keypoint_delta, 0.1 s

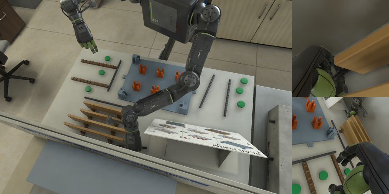R -355 724 679, 0 100 0, 41 0 -91, 49, tips 15 15 124, 23 79 125, 7 78 125, -10 40 66, -21 39 59. L -140 912 167, 13 99 -2, 10 0 99, 0, tips 18 -36 106, 19 -57 108, 6 -43 65, -10 -41 58, -21 -40 53. Base. Camera 916, -8 89 44, 100 9 0

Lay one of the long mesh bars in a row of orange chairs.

R500500500502500496499500504t500500500i500501500m500500500r500500499l500500500 L500500500t502485492i503515491m500499498r499499499l500500499 B500500500
